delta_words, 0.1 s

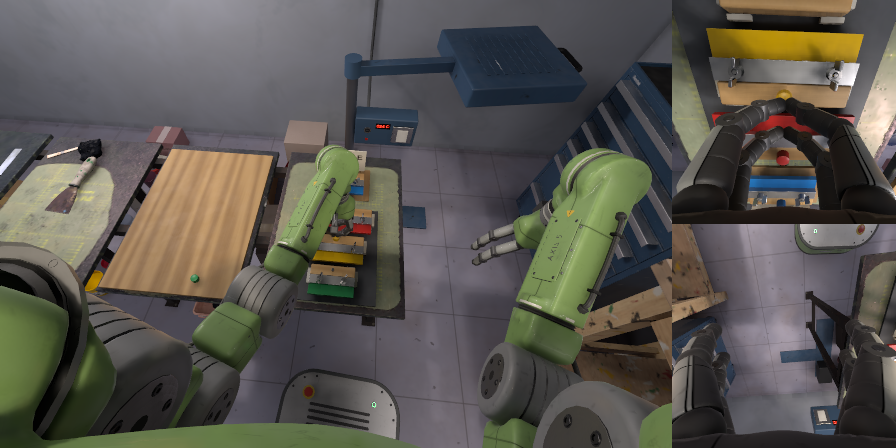R 374 577 273, 0 100 0, -99 0 17, 126, tips 18 -74 147, 18 74 147, -18 74 147, -18 -74 147. L 1 721 436, 0 100 0, -100 0 10, 0, tips 18 7 146, 18 -5 145, -18 -6 147, -18 6 147. Base. Camera 780, 0 85 53, 100 0 0

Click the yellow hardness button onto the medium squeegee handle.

R right 0 L left 1 down 11 near 2 tipaway 0 open 1t500495498i500506498m500510496r500490496 B500500500
